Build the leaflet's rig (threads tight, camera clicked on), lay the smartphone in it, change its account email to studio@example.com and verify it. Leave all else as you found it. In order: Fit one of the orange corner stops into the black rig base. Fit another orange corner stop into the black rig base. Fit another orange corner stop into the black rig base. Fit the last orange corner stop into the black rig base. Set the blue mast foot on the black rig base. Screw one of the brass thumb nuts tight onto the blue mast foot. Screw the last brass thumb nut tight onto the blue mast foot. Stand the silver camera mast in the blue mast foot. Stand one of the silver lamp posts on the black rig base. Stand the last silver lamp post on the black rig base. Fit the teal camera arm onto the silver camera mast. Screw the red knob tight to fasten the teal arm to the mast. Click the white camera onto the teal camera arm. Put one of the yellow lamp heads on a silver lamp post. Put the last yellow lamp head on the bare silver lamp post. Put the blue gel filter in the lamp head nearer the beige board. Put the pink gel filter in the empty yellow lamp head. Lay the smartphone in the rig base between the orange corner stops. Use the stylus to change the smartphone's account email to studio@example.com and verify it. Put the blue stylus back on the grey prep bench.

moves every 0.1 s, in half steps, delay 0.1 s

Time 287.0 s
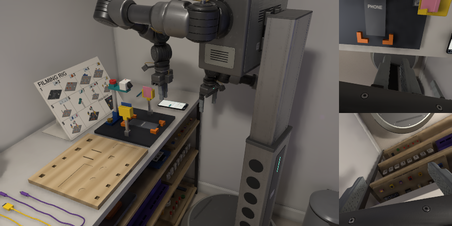C528 R547668573497600502434500425110e622633559 L489639544501600500558499582018e441537523

B500500425
B500500425
B500500426
B500500429
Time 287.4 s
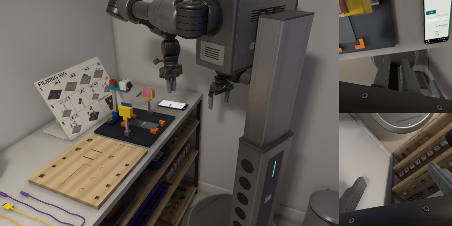C528 R562668578498600503419500442110e633633548 L499639563501600500575499567018e448537553

B500500434
B500500441
B500500450
B500500460
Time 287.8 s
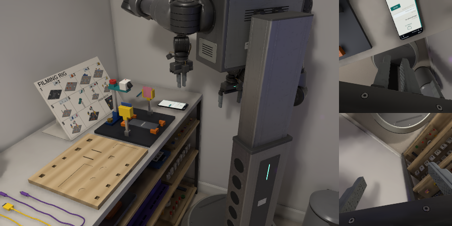C528 R577668579499600503409500459110e639633535 L512639578501600500586499550018e460537578

B500500471
B500500483
R497500500 L496500499 B499500493
B496500492
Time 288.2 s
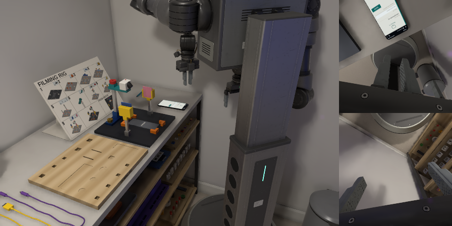C528 R584668579499600503405500468110e642633529 L519639583501600499591499542018e467537589

B491500481
L503498497 B485500468
B479501457
L506498497 B474501447
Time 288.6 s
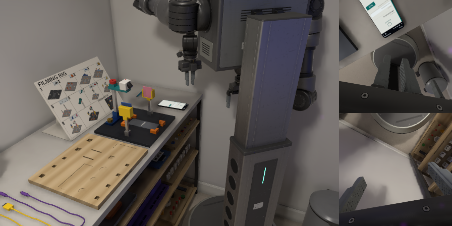C528 R588668575499600503404500473110e644633522 L523639583501600499593499537018e472537591

R503498497 B470502439
B468502434
R500500497 L500498500 B466502429
B464502426
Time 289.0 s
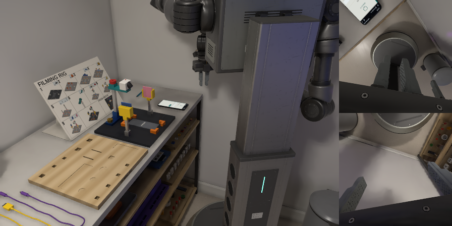C528 R604668559500600503400500491110e648633497 L542639578501600499598499519018e493537596

B463503424
B463503423
L500500497 B465503428
B467502433
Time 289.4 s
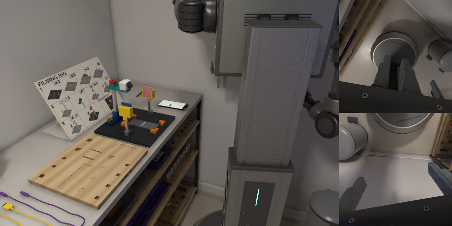C528 R619668535501600504401500515110e647633464 L563638569501600499600499496018e519536597

B469502438
B473502446
L499500501 B478501454
B483501465
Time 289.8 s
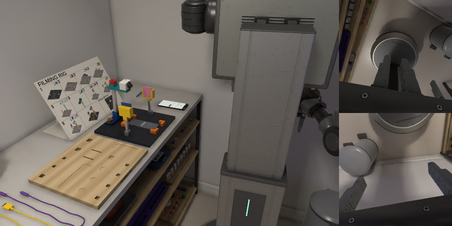C528 R626668513501600503406500534110e641633438 L578639557500600499597499477018e541537593

R500500503 B488501475
R499500504 B494501487
R499500504 L497502503 B496501500
B492500516
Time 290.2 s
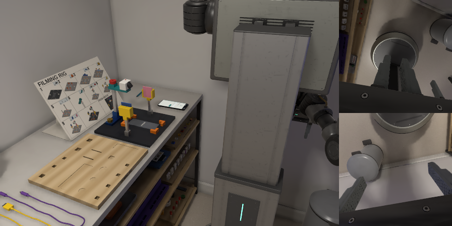C528 R628668504502600504409500541110e637633428 L583638551500600499595499469018e549537590

B484500534
R497498497 B477499550
L493496493 B472499561
B469498568
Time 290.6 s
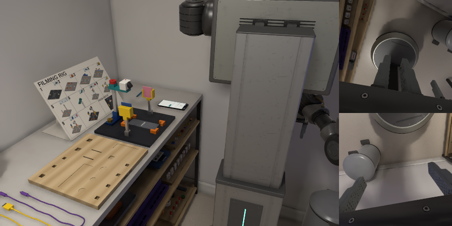C528 R621668503501600503406500533110e636633428 L573639546500600499597499477018e535537582

R499500499 B469498568
L501500501 B472499562
B476499551
B484499537
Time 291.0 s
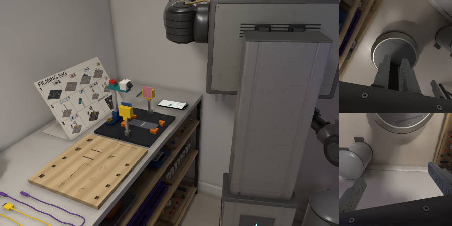C528 R607668498501600504401500514110e637633428 L551639531501600499600499496018e507537560

B492500519
hold
R503502506 L504502507
hold
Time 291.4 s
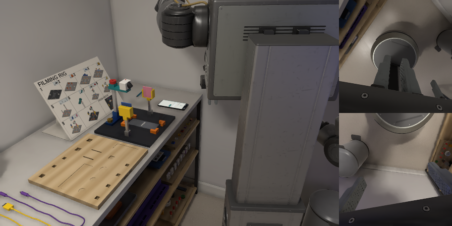C528 R602668496501600504400500507110e637633429 L543639525501600500600499504018e498537551

hold
R499498496
hold
L500500500
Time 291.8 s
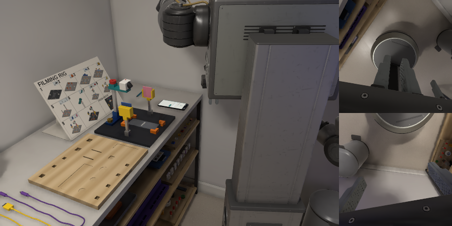C528 R602668497500600504400500507110e637633429 L544639526501600499600499503018e498537551

hold
hold
hold
L487504518500492500540
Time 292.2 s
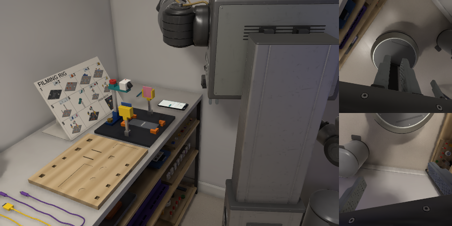C528 R602668497500600503400500507110e637633429 L544639526501600499600499503018e499537551

L471512542497482500540
L456518567496470499540
L446524582496464499540
L440526591496460499540
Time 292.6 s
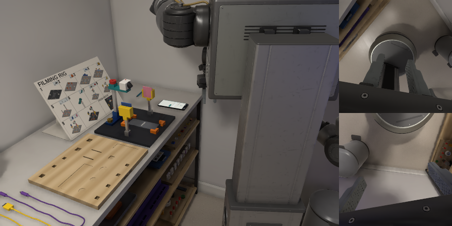C528 R602668497500600504400500507110e637633429 L539641534501600498599499516045e489538550

L439526595496458499540
L439524598496456499500e451510486
L439524595496458499500
L439526598496458499500
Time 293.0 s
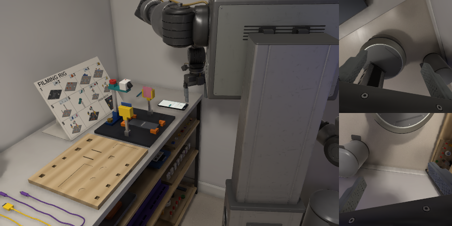C528 R602668497500600504400500507110e637633429 L526646554503600494589499545100e476541547

L439526598497458497500
L439526598497458497500
L437526599497456497500
L442524595499458499500
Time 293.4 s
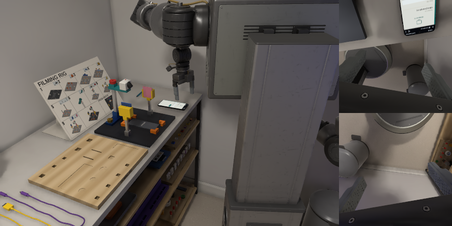C528 R602668497500600504400500507110e637633428 L513652575507599492571500570100e472546545

L444524592500460497500
L455522577500468497500
L465524559499474499500
L482530534500484500500
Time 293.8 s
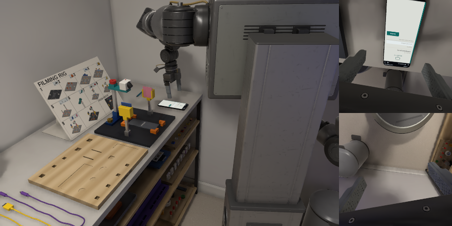C528 R602668497500600504400500507110e637633429 L501657594512599493548500588100e479555547

L497534514
L503522503
L500508500
hold
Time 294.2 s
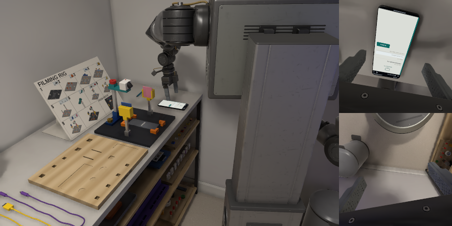C528 R602668497500600504400500507110e637633429 L499663598513599494542500591100e487562547

hold
L499520493500498500500
L497538486500496500500
L499544487
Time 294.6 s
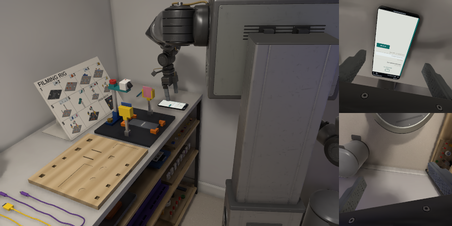C528 R602668497500600504400500507110e637633429 L499664598513599494542500591100e487563547

L500538494501498499500
L503536494
L503530497e514522497
L504518499
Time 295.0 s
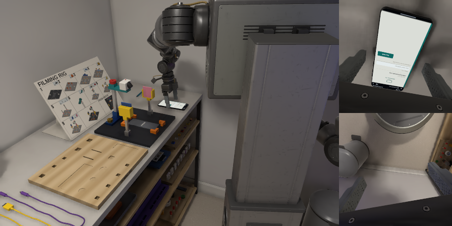C528 R602668497500600504400500507110e637633429 L499673596513599495540500592100e489570545

hold
hold
L500500500500500500460
L499500499500500500460
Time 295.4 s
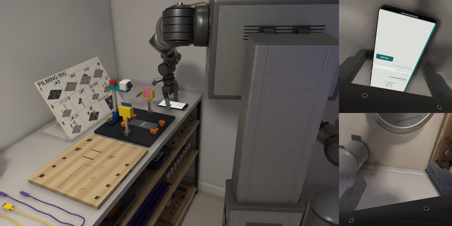C528 R602668497500600504400500507110e637633429 L499676596513599495540500592100e490572545

L500500500500500500460
L501498501500500500460
L500500500500500500460
L500500500500500500490
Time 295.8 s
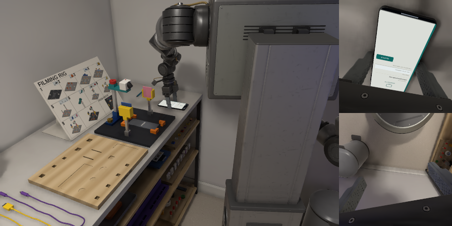C528 R602668497500600504400500507110e637633429 L499675596513599494540500592075e490572545

L500500500500500500490
L500500500500500500490
hold
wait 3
L500478500
